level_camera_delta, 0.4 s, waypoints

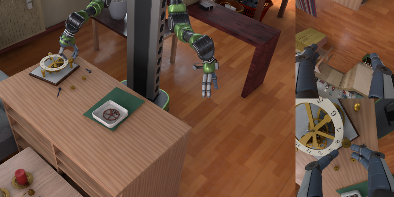R -415 1164 1643, 1 100 1, 84 -1 55, 31, tips 0 -24 146, 12 23 146, -12 24 147. L 349 1016 1205, 15 88 -45, 49 33 81, 126, tips 0 75 145, 12 -74 147, -12 -74 147. Base. Camera 2073, 3 67 74, 100 -4 0

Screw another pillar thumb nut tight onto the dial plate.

R534551346499530501499t500500500i500500500m500500500 L500500499500500500500 B500500500
